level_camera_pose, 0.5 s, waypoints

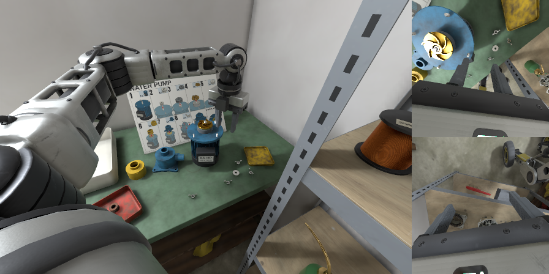R 338 474 -394, 0 100 0, -78 0 63, 110. L 66 312 447, 0 100 0, 83 0 -55, 45. Base. Head 39 39. Camera 521, 0 63 78, 100 0 0
R584619152500600500422500563110 L517578362500600500583500445045 B500500500 E500500

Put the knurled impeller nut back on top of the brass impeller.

L529605352500600500593500462045
